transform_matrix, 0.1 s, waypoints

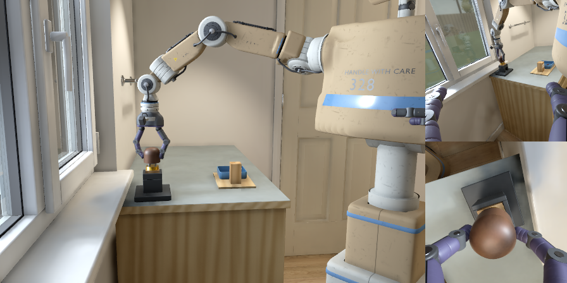R 336 -672 145, 0 0 -100, 56 -83 0, 49, tips 0 -37 146, 0 29 146. L 270 106 322, 11 -99 -7, -98 -10 -18, 126, tips 0 75 146, 0 -74 147. Base. Camera 1037 348 389, -69 -71 -16, -72 70 0
right matrix: 0.830 0.558 0.004 0.336 0.558 -0.830 -0.001 -0.672 0.002 0.003 -1.000 0.145; gripper: 0.049; thumb: 0.000 -0.037 0.146; index: 0.000 0.029 0.146
left matrix: -0.175 -0.978 0.112 0.270 -0.091 -0.098 -0.991 0.106 0.980 -0.184 -0.072 0.322; gripper: 0.126; thumb: 0.000 0.075 0.146; index: 0.000 -0.074 0.147
base: 0.000 0.000 0.000

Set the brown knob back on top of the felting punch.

right matrix: 0.830 0.558 0.004 0.336 0.558 -0.830 -0.001 -0.672 0.003 0.003 -1.000 0.142; gripper: 0.034; thumb: 0.000 -0.013 0.139; index: 0.000 -0.006 0.133
left matrix: -0.176 -0.978 0.112 0.270 -0.090 -0.098 -0.991 0.106 0.980 -0.185 -0.071 0.321
base: 0.001 0.000 0.001
